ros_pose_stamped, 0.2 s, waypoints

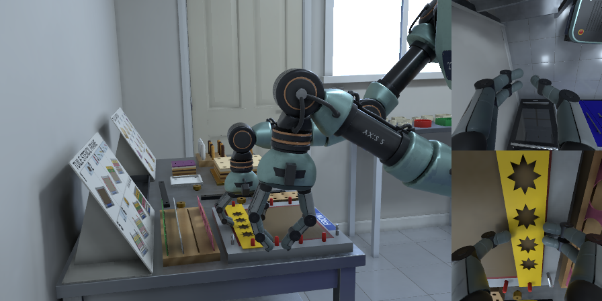R 606 -178 29, 1 -1 -100, 99 16 1, 46, tips 0 -32 130, 12 31 132, -12 31 131. L 555 269 173, 13 -1 -99, -99 0 -13, 12, tips 0 15 145, 12 -13 146, -12 -14 147. Base. Camera 618 920 450, 2 -98 -20, -100 -2 -3
right_pose: {position: {x: 0.6056, y: -0.1776, z: 0.0294}, orientation: {x: 0.647, y: 0.762, z: 0.000, w: 0.009}}
right_gripper: {position: 0.0460}
right_thumb: {thumb_x: 0.0000, thumb_y: -0.0319, thumb_z: 0.1302}
right_index: {index_x: 0.0115, index_y: 0.0313, index_z: 0.1318}
right_middle: {middle_x: -0.0115, middle_y: 0.0312, middle_z: 0.1315}
left_pose: {position: {x: 0.5548, y: 0.2692, z: 0.1728}, orientation: {x: -0.705, y: 0.706, z: -0.049, w: 0.045}}
left_gripper: {position: 0.0115}
left_thumb: {thumb_x: 0.0000, thumb_y: 0.0149, thumb_z: 0.1455}
left_index: {index_x: 0.0115, index_y: -0.0134, index_z: 0.1462}
left_middle: {middle_x: -0.0115, middle_y: -0.0141, middle_z: 0.1466}
base: {forward: 0.0000, left: 0.0000, turn_left: 0.000}

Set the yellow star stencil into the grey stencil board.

right_pose: {position: {x: 0.6056, y: -0.1776, z: 0.0234}, orientation: {x: 0.647, y: 0.762, z: 0.001, w: 0.009}}
right_gripper: {position: 0.0312}
right_thumb: {thumb_x: 0.0000, thumb_y: -0.0276, thumb_z: 0.1291}
right_index: {index_x: 0.0115, index_y: 0.0283, index_z: 0.1315}
right_middle: {middle_x: -0.0115, middle_y: 0.0262, middle_z: 0.1295}
left_pose: {position: {x: 0.5550, y: 0.2701, z: 0.1729}, orientation: {x: -0.707, y: 0.704, z: -0.050, w: 0.045}}
left_thumb: {thumb_x: 0.0000, thumb_y: 0.0148, thumb_z: 0.1456}
left_index: {index_x: 0.0115, index_y: -0.0126, index_z: 0.1462}
left_middle: {middle_x: -0.0115, middle_y: -0.0142, middle_z: 0.1466}
base: {forward: 0.0000, left: 0.0002, turn_left: 0.001}
